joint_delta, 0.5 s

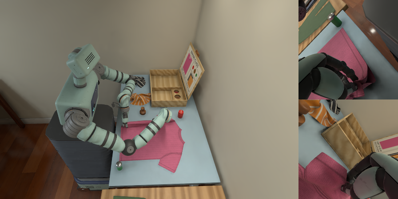R joints 60 18 -31 76 89 -79 -23, 579 31 87, 19 15 -97, 9 98 17, 0, tips 9 37 102, 14 48 104, 3 49 105. L joints 56 34 -66 133 75 -92 48, 284 -11 48, -2 12 -99, -19 97 12, 0, tips 14 -37 102, 22 -46 104, 4 -48 104. Torso joints 207. Base. Camera 421 -772 1042, 3 72 -70, 100 -2 2

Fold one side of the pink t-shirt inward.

R491517516512534491478500t507521489i502484493m501492496 L520488496487525493495500t502479489i495514493m500507497 B500500500
